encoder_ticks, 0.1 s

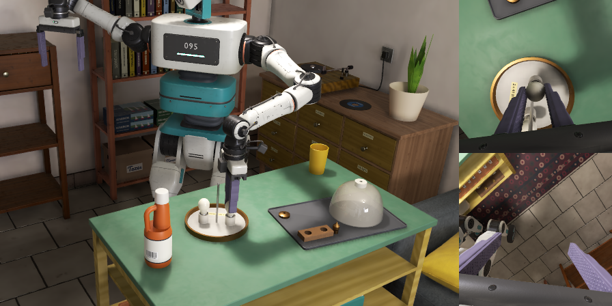R joints 30 112 -4 117 -60 104 -155, 278 -425 375, 0 0 -100, 0 -100 0, 128. L joints 81 41 -96 80 85 -77 -22, 529 251 73, 0 -1 -100, 88 47 0, 34. Torso joints 335. Base. Camera 1951 534 914, -89 -19 -42, -23 97 5
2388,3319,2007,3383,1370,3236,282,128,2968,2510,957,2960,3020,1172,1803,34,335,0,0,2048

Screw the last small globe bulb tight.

2376,3321,2017,3381,1372,3235,283,128,2956,2505,954,2952,3011,1179,1643,29,334,0,0,2048
